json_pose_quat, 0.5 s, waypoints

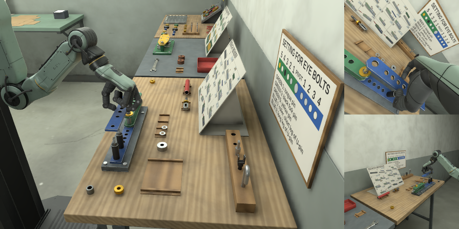R 478 -40 152, -7 -20 -98, 100 -1 -7, 20, tips 22 29 131, 25 81 132, 8 54 76, -13 52 67. Base. Camera 756 -846 626, -11 86 -50, 99 12 -1
{"arm": {"position": [0.478, -0.040, 0.152], "rotation": [0.045, 0.704, 0.702, -0.097], "gripper": 0.020, "thumb": [0.022, 0.029, 0.131], "index": [0.025, 0.081, 0.132], "middle": [0.008, 0.054, 0.076], "ring": [-0.013, 0.052, 0.067]}, "base": [0.000, 0.000, 0.000]}

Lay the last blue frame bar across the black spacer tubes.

{"arm": {"position": [0.480, -0.042, 0.153], "rotation": [0.044, 0.704, 0.702, -0.097], "gripper": 0.005, "thumb": [0.024, 0.051, 0.119], "index": [0.027, 0.059, 0.119], "ring": [-0.014, 0.051, 0.068]}, "base": [-0.006, 0.000, 0.014]}
